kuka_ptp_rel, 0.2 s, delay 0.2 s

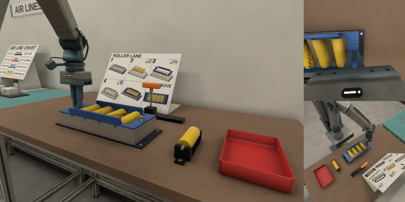R joints 9 16 34 109 -11 58 -148, 476 151 69, 0 0 -100, 3 100 0, 11. Torso joints 393. Base. Camera -3 -352 239, 90 38 -24, 39 -92 2

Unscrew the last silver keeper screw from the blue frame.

PTP_REL {A1 -3.63, A2 -0.78, A3 -4.46, A4 0.22, A5 1.67, A6 -0.50, A7 23.07}
GRIP(23.4)
